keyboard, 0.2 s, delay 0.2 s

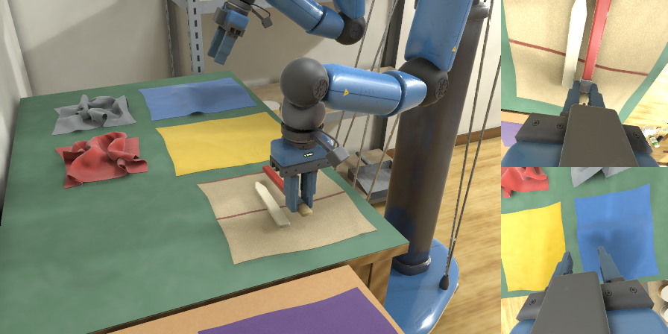R -95 363 1208, -44 88 -17, -36 0 93, 50. L 80 474 688, 0 100 0, 92 0 38, 20. Base. Camera 1312, -1 50 86, 100 2 0

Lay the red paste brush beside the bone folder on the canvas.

L> a11 f5 s7 e1 x20
